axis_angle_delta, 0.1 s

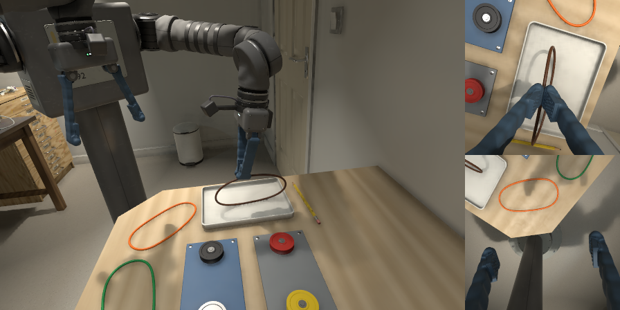R 400 -115 257, 0 0 -100, 7 -100 0, 124. L 579 81 111, -10 -15 -98, -82 57 0, 0. Camera 939 -298 428, -64 62 -46, 73 68 -9

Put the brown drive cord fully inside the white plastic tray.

right position: 0.0 0.0 0.0
left position: -3.5 1.5 -3.3; rotation: -0.16 -0.45 -0.88 0.1
